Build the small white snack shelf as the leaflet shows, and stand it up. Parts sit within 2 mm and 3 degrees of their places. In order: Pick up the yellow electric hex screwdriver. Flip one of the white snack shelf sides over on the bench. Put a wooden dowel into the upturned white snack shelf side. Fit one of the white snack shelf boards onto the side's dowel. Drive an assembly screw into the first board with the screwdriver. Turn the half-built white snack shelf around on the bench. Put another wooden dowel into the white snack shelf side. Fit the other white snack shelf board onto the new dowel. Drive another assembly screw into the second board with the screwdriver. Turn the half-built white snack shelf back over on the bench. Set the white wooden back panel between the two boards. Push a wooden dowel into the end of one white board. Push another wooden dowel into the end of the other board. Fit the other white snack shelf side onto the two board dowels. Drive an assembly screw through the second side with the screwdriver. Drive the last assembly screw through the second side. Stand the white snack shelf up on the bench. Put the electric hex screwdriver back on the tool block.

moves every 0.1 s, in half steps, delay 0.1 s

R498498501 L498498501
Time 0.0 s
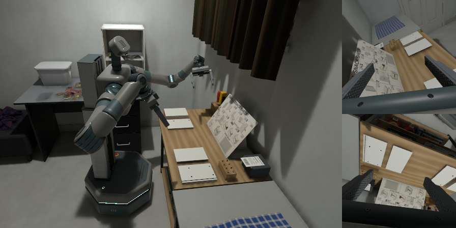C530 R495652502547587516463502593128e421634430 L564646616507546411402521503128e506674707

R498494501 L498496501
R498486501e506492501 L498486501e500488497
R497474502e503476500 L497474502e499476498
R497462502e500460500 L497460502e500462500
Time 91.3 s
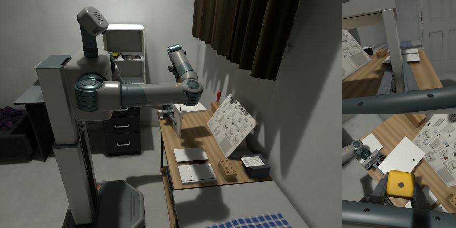C530 R524634573524592530578500438042e524598474 L519706579533500405405499467016e418679626

R498508497
R498512497
R498512497
R498516497
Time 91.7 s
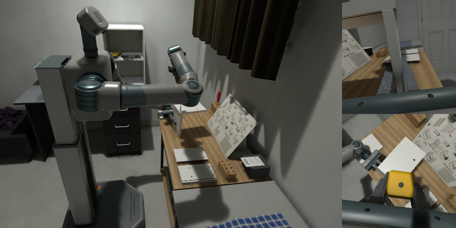C530 R524635574524592531578500438042e525599474 L519706579533500406406499467016e418679626

R498518497
L499498498
hold
R500518497
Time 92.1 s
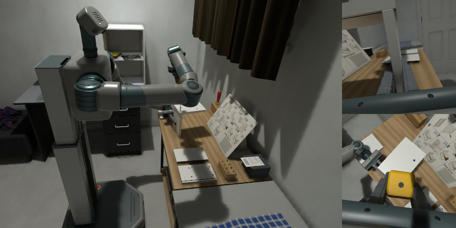C530 R524635573524592531579500438042e525599474 L519706579532499405405500468016e418679626

R499518498
R498518497
hold
L499498498
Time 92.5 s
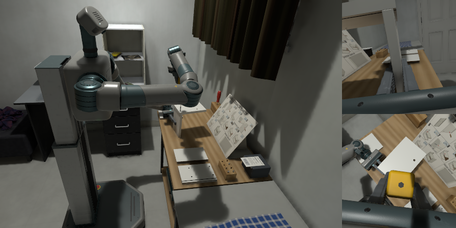C530 R524635573524592531579500439042e525599474 L519706579532499405405499468016e419679625

R499516498
R499516498
R499518498
hold
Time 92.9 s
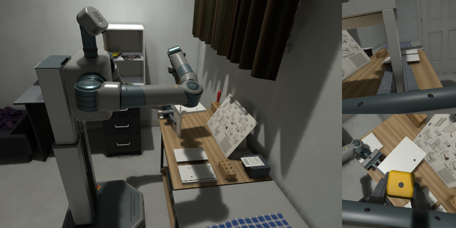C530 R524636574524592531579500439042e525599474 L519706579532499405405499468016e419679625

R498516497
R498516497
R498516497
R499516496
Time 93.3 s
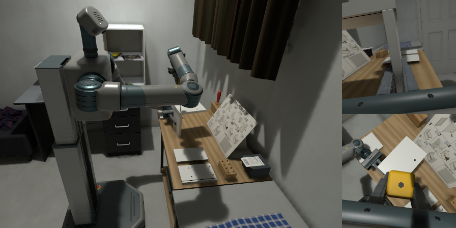C530 R524637573524592531579500439042e525600474 L519706579532499405405499468016e419679625

R500518497
hold
R499516498
R498516497
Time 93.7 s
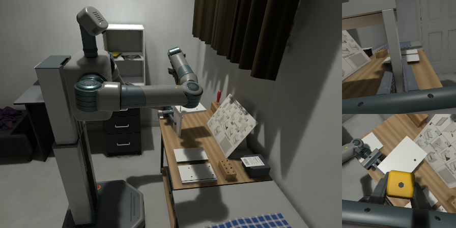C530 R524637573524592531579500439042e525600473 L519706579532499405405499468016e419679625

R498518497
hold
hold
R499516498
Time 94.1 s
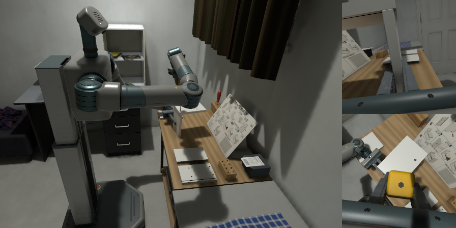C530 R524638573524592531580500439042e525601473 L519706579532499405405500468016e419679625

R499518498
hold
hold
R500516497
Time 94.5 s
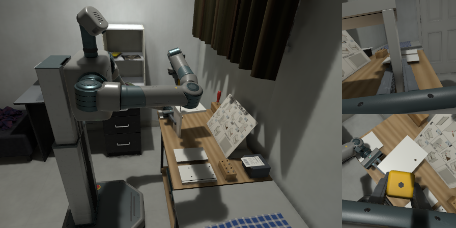C530 R524639574524592531580500440042e525601473 L519706579532498405405500468016e419679625

R500516497
R500516497
R499518496
hold
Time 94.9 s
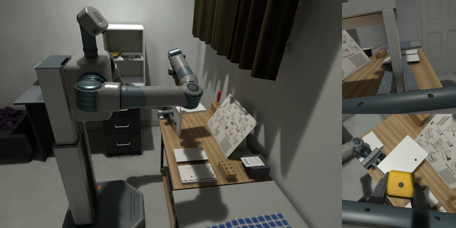C530 R524639573523592531580500440042e525601473 L519706579531499405405499469016e419679625

hold
R500516497
R500516497
R499518498
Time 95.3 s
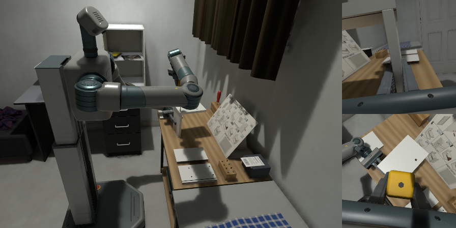C530 R524640573523592531580500440042e525602473 L519706579531498405405500469016e419679625

hold
hold
R500516497
R500516497
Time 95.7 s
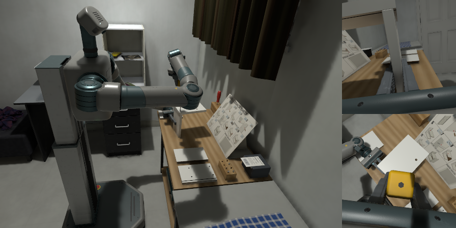C530 R524640574523592531580500440042e525602473 L519706579531498405405500469016e419679625

R500518497
hold
hold
R500516497
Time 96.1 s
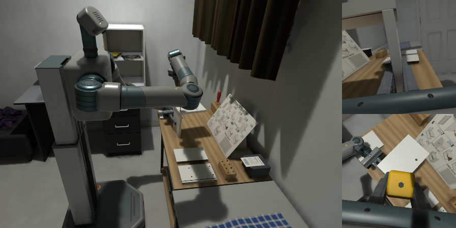C530 R524641574523592531580500441042e525602473 L519706579531498405405500469016e419679625

R500518497
hold
hold
R500516497
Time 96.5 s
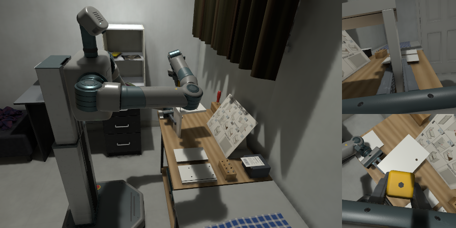C530 R524641574523592531580500441042e525602473 L519706579531498405405500469016e420679625

R500518497
hold
hold
R500518497
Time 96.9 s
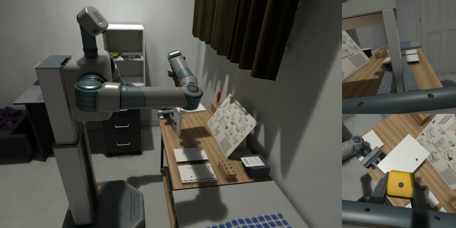C530 R523642574523592531581500441042e525603473 L519706579531498405405500469016e420679625

hold
hold
R500516497
R502518496
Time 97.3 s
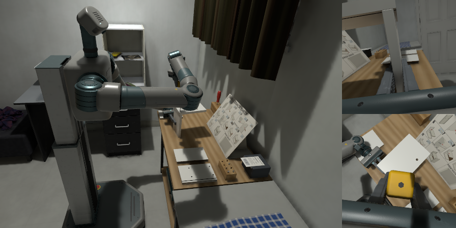C530 R523642574523592531581500441042e525603473 L519706579531498405405500469016e420679625

hold
hold
R500516497
R500518497
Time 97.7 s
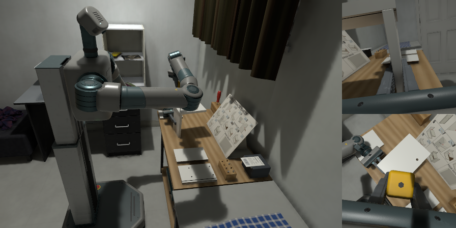C530 R523643574523592531581500441042e525603472 L519706579530498405405500470016e420679625

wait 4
R502520496
hold
hold
R500506497
R500494497
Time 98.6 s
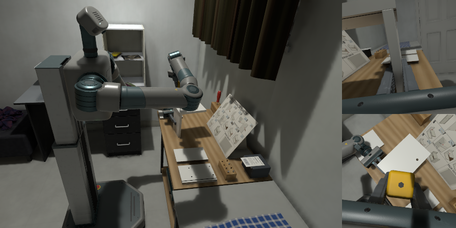C530 R523643573523592531581500441042e525603472 L519706579530498405405500470016e420679625

R500492497500502500500
R499490498500496500500
R496490498500490500500
R496488498500486500500
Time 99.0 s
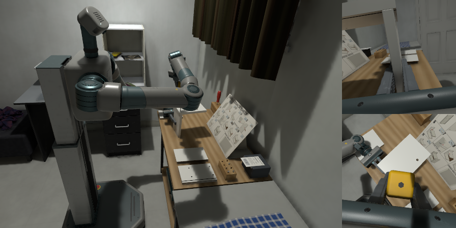C530 R524642574522592531582500443042e525603472 L519706579531499405405498469016e418679626

R495488496500484500500
R496490498501484502500
R498488497
R498486497
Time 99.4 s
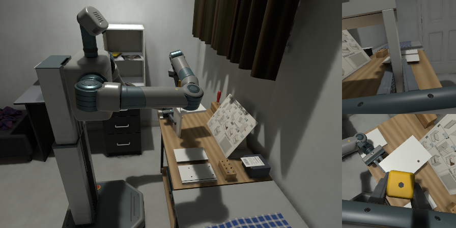C530 R523641574519592533586500450042e525602471 L519706579532499405405498468016e418679626

hold
hold
hold
hold
R501472477501504502500
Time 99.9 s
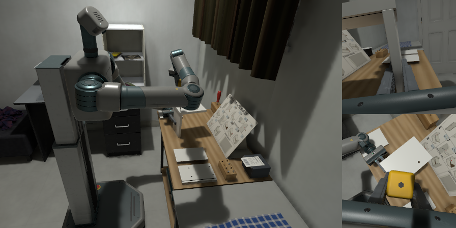C530 R523640574518592534587500451042e525601471 L519706579532499405405498468016e418679626

R505450455503508505500
R512452420504512509500
R516474394505516514500e513516408
R519492377504520517500e511530390
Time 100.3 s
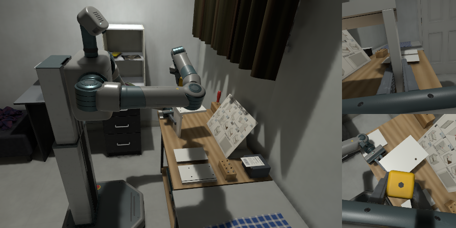C530 R525633565517592534585504447042e527600460 L519706579532499405405498468016e418679626

R521498373505522518500e506528383
R521498373504520517500e500526375
R519498374504520517500 L499496498
R519496374504520517500 L499474498502500503500
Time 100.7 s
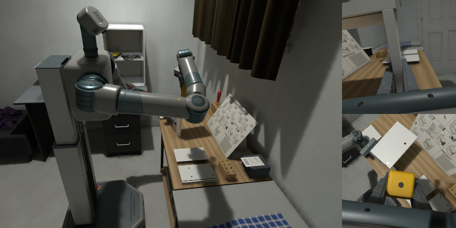C530 R529633545512593536577514438042e528604444 L519706579532499405405498468016e418679626

R518498372505522518500 L500446497500500510500
R518498372505522518500 L504408499492504530500
R518496372505522518500 L507386500484508553500
R519496374504520517500 L510380500480510568500
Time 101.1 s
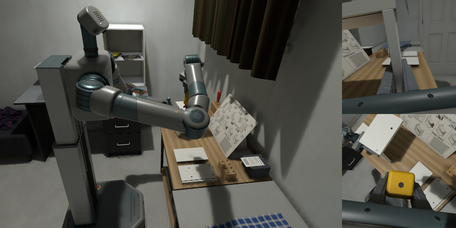C530 R533633523507592538566524429042e525607421 L520699579532502405406489468016e416676630

R521496373506520515500 L512384499476508573500
R521496373506520515500 L513396498477506575500
R519496374507522517500 L514406500477504575500
R519496374505522518500 L513420501480502575500
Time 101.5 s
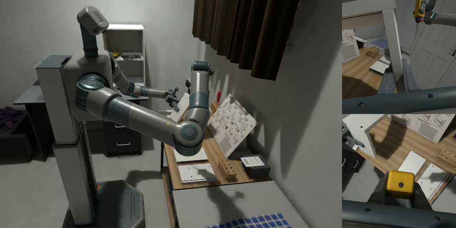C530 R537633501503591541554533423042e517610400 L522679579526503403421444477016e420665640

R520496376504520517500 L513432501480502575500
R520496376504520517500 L513444501481500574500
R520496376504520517500 L516454501481500574500
R520496376506522515500 L516464501481498574500
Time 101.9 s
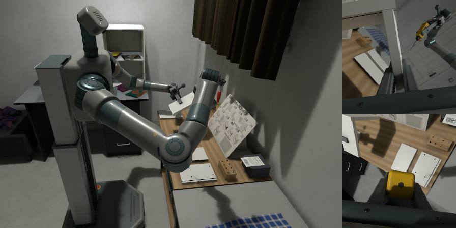C530 R541633479498590544540541418042e506611382 L525667579523503403458410487016e424656647

R520496376506522515500 L516474501480498575500
R520496376506522515500 L516482501480496575500
R520496376504520517500 L517492503480496575500
R520496376504520517500 L518500502480496575500
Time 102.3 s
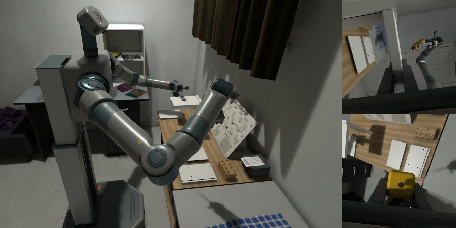C530 R545633453495587549522549415042e492609366 L529662580523503403514401500016e429649651

R520496376504522517500 L518510502480496575500
R520494376504522517500 L518518502480496575500
R519496384506520515500 L518526502480496575500
R511496421502514510500 L520536501480494575500
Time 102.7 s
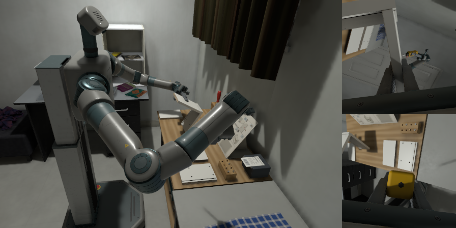C530 R549632434493585552507552415042e485608360 L532664580523502403554417511016e432647651

R504496463 L523544501478494577500
L524556503478492577500
L526568506477492575500
R497496502 L531584505477490572500
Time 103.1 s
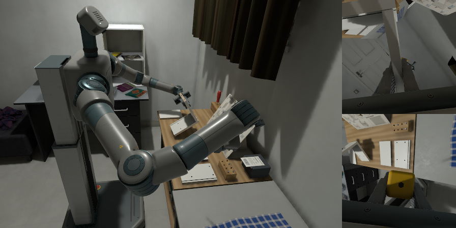C530 R551632424492584553499554416042e483607358 L536672580526501403586454522016e437648649

L534592503478488567500
L526584502485490548500
L514568502492494527500
L504550502
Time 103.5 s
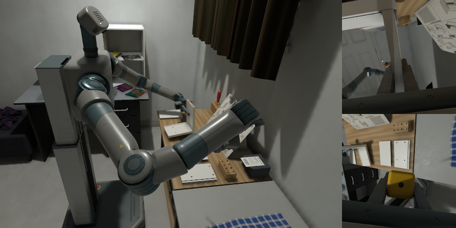C530 R551632424492584553499553415042e483607358 L542688581531500405595495531016e443653642

L500538500
L497522500498500501500
hold
hold
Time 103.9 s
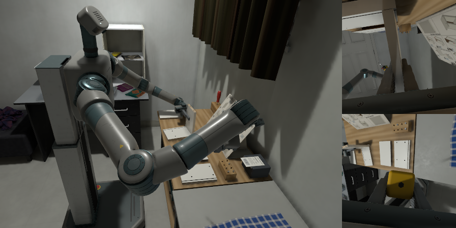C530 R551632424492584553499553415042e483607358 L543697581532501405595500532016e446656638

hold
L497498500497500502500
hold
R497496502
R498496504
L496498501
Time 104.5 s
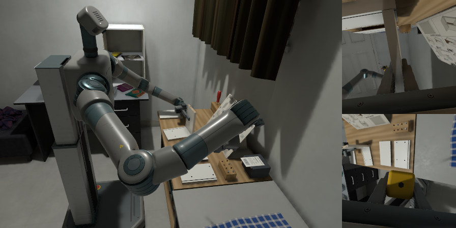C530 R551632424492584553499553415042e483607358 L543697581532502405595500532016e446656638

hold
hold
L498496501498500501500
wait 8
L497498500500500500534
hold
hold
hold
hold
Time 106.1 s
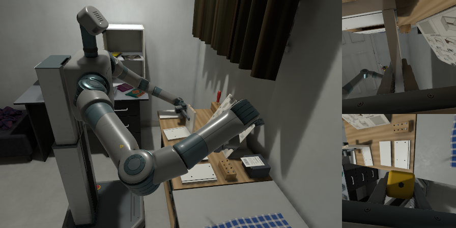C530 R551632424492584553499553415042e483607358 L543697581532502405595500532016e446656638

hold
hold
hold
L489490522
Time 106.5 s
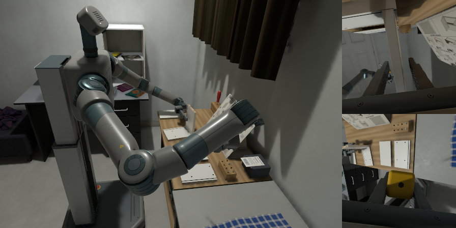C530 R551632424492584553499553415042e483607358 L543697581532502405595500532050e446656638

L475478562498498501500
L463462597
L457450609
L466432590499500496500
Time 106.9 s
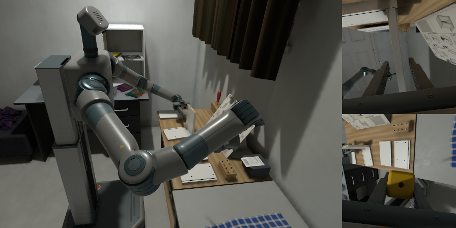C530 R551632424492584553499553416042e483607358 L539693592533501406594501533050e443654642

L480410551501502492500
R497496500 L498394504506508484500
L514390464512514472500
L524398437519520457500
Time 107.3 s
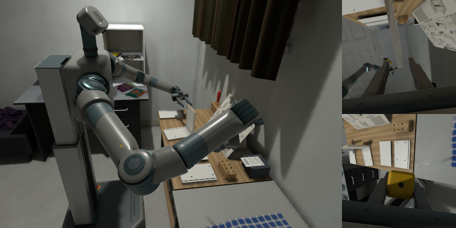C530 R551632424492584553499553415042e483607358 L536677600531502405595494530050e437645650

L532408421522524448500
L537420413526526443500
L539432406526528440500
L540448404528530436500
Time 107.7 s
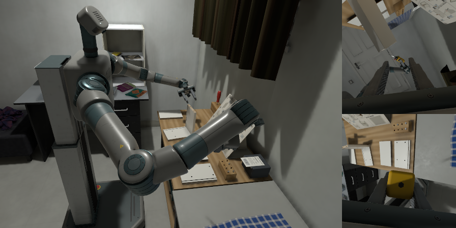C530 R551632424492584553499553415042e483607358 L543662586518508402591461513050e445640650

L540464401530530435500
L543482401530530435500
L543498401530530435500
L546512402529530433500
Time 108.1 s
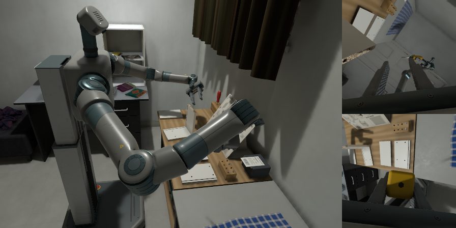C530 R551632424492584553499553415042e483607358 L551656568504522402568428487050e460637642

L547524403529530433500
L547536403529528433500
L545548405530528435500
L546556406530528435500
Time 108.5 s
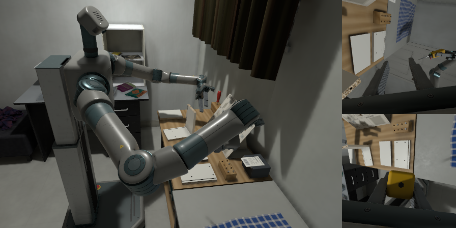C530 R551632424492584553499553415042e483607358 L561662548499541409524411460050e477635627

L549562407530528435500
L550566408528528436500
L550570411528528436500
L550572411528528436500
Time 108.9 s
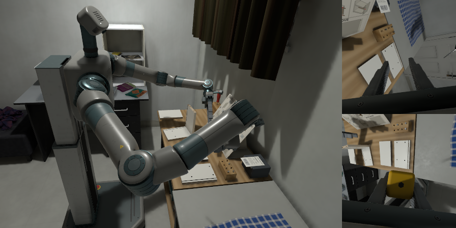C530 R551632424492584553499553415042e483607358 L569673533501555416486417446050e485635617

L551574413528528436500
L551574413528528436500
L551572413529526438500
L553570412528526436500
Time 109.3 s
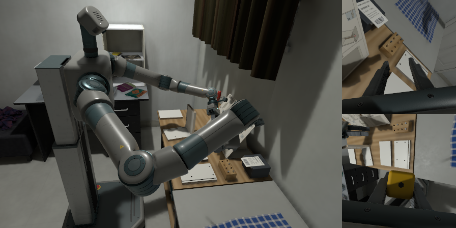C530 R551632424492584553499553415042e483607358 L579687517511566426446441440050e492637603

L553568412528528436500
L553566409528528436500
L555562408528528436500
L545550425524522447500
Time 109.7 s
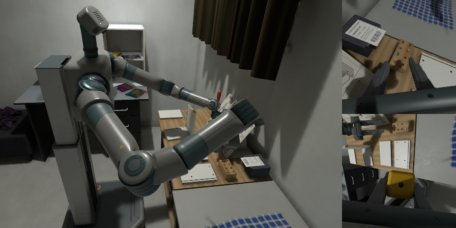C530 R551632424492584553499553415042e483607358 L589699500525571435419478445050e496639587

L526528457514512468500
L508508487
hold
L495498503499500498500
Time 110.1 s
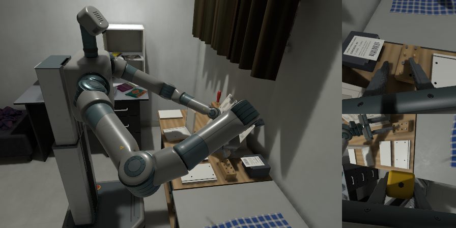C530 R551632424492584553499554416042e483607358 L594704492534571439413499451050e497641576

hold
hold
hold
hold
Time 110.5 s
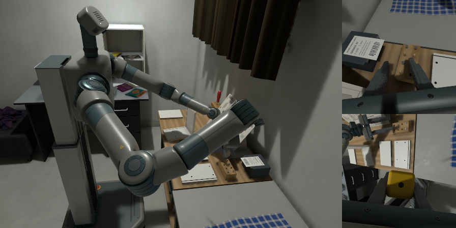C530 R551632424492584553499553415042e483607358 L594705492534571438413499451050e497641576

hold
L495494503
hold
hold
hold
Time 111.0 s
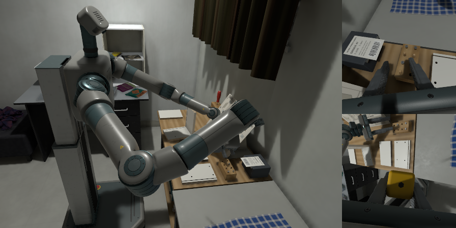C530 R551632424492584553499553415042e483607358 L593704493534571438413499451050e497641576

L497516502500500500470
L497532502500498497500
L496544501
L497538502
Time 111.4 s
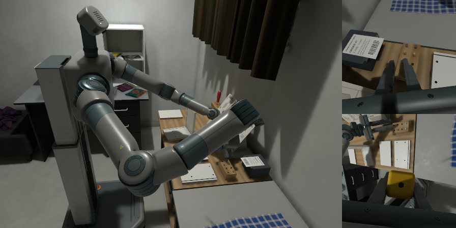C530 R551632424492584553499553415042e483607358 L593707493534571438413499451020e497643575

L497524502500500500500
hold
hold
hold
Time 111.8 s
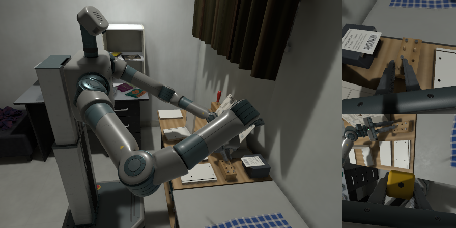C530 R551632424492584553499553415042e483607358 L593713493535571439413500450020e496645573

hold
L497496502500500500480
hold
hold
hold
